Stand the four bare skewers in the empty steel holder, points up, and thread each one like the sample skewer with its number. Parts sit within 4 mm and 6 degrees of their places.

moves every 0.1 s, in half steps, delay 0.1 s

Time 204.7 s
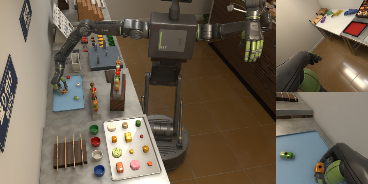C538 R387782607536591477446500416017t515523625i515566626m506543574r490540566l479539560e428682640 L627649520501600500505500600096t515512623i521394624m504394625r487393622l472396602e673646588

R501494502m500500497r500500497l500500498
Rt501508498i501493498l500500497
R504492502m500500497r500500497
R504488502t500507499m500500497l500501498
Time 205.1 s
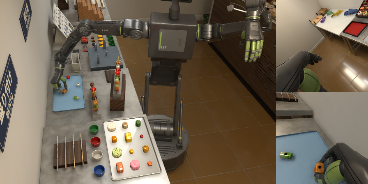C538 R387782607536591477446500416016t515523625i516564625m506543572r490540564l479539558e428682640 L627649520501600500505500600096t515512623i521394624m504394625r487393622l472396602e673646588

R504470502
R507452500500496500500r500501498
R525436498500490500500
R546430497500484500500
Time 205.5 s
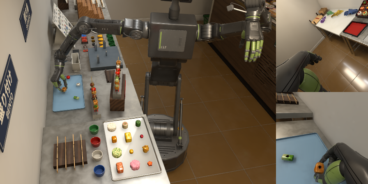C538 R388776607536591477446500416016t515523625i516564626m507543569r490540562l478540556e428676638 L627649520501600500505500600096t515512623i521394624m504394625r487393622l472396602e673646588

R565430494500478500500e516420466
R577434494500476500500e521422465
R579436494500474500500e524428470
R579436494499472498500e527432476
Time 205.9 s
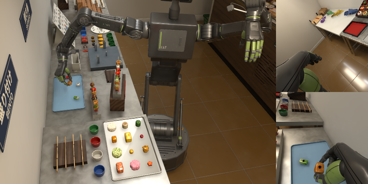C538 R400762606538591483459500409016t515523625i516564626m507543569r490541561l478540556e431659632 L627649520501600500505500600096t515512623i521394624m504394625r487393622l472396602e673646588

R581436493499472498500
R581436493499472498500
R579436494500472500500
R577438494502472499500
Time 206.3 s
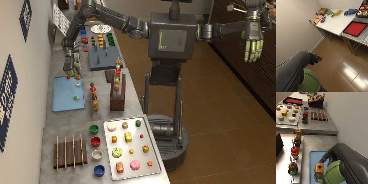C538 R417749604541591490477500403016t515523625i516564626m507543569r490541561l478540556e438644627 L627649520501600500505500600096t515512623i521394624m504394625r487393622l472396602e673646588

R565448494501478497500
R550462497499484498500
R526480500499490498500
R508492502
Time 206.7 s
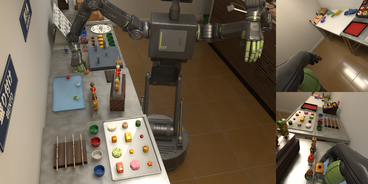C538 R430738603542591497493500400016t515523625i516564626m507543569r490541561l478540556e446633624 L627649520501600500505500600096t515512623i521394624m504394625r487393622l472396602e673646588

hold
hold
hold
hold
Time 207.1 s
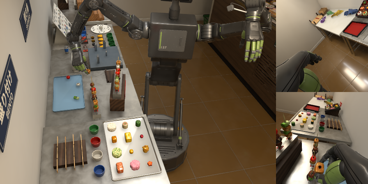C538 R431738603542591498495500400016t515523625i516564626m507543569r490541561l478540556e446632623 L627649520501600500505500600096t515512623i521394624m504394625r487393622l472396602e673646588

R520504494500494500500e502500489
R535510487500488500500e503500486
R527514490e499504491
R511516498
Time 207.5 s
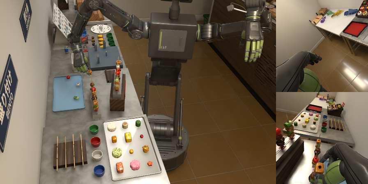C538 R435739602543590500499500400016t515523625i516564626m507543569r490541561l478540556e447632622 L627649520501600500505500600096t515512623i521394624m504394625r487393622l472396602e673646588

R503522501t501507499i500494499m500500499l501500499
R501530502
R502538503
R505542504
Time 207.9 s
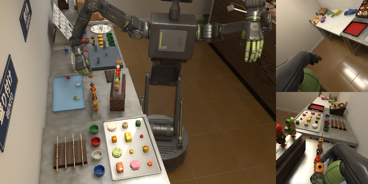C538 R436744601543590500500500400016t515524625i515565626m507543568r490541561l479540555e444636622 L627649520501600500505500600096t515512623i521394624m504394625r487393622l472396602e673646588

R507544503
R507540503
R511526502
R515510505
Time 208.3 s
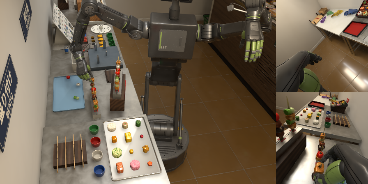C538 R437754602543590500500500400016t516524625i515565626m507543568r490541560l479540555e439642624 L627649520501600500505500600096t515512623i521394624m504394625r487393622l472396602e673646588

R512500504
R504498502
R496498500
R491500501
